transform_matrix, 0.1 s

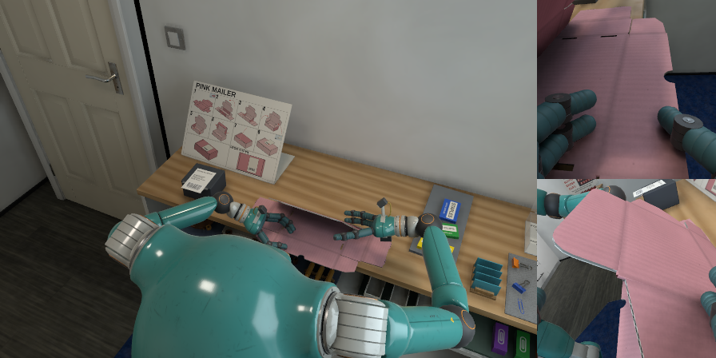R 463 -104 947, -14 95 -28, 94 4 -33, 126, tips 0 -75 145, 12 73 147, -12 70 148. L 442 71 840, 14 -90 -42, -98 -7 -16, 49, tips 0 34 145, 12 -32 147, -12 -33 147. Base. Camera -424 -283 1890, 68 33 -65, 42 -91 -1
right matrix: 0.303 0.943 -0.139 0.463 0.313 0.039 0.949 -0.104 0.900 -0.331 -0.283 0.947; gripper: 0.126; thumb: 0.000 -0.075 0.145; index: 0.012 0.073 0.147; middle: -0.012 0.070 0.148
left matrix: -0.111 -0.985 0.136 0.442 -0.436 -0.075 -0.897 0.071 0.893 -0.159 -0.421 0.840; gripper: 0.049; thumb: 0.000 0.034 0.145; index: 0.012 -0.032 0.147; middle: -0.012 -0.033 0.147
base: 0.000 0.000 0.000

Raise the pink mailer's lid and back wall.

right matrix: 0.301 0.941 -0.154 0.510 0.326 0.051 0.944 -0.107 0.896 -0.334 -0.292 0.958; thumb: 0.000 -0.075 0.146; middle: -0.012 0.067 0.149
left matrix: -0.101 -0.987 0.125 0.442 -0.458 -0.065 -0.887 0.073 0.883 -0.147 -0.446 0.825; gripper: 0.046; thumb: 0.000 0.032 0.145; middle: -0.012 -0.032 0.148
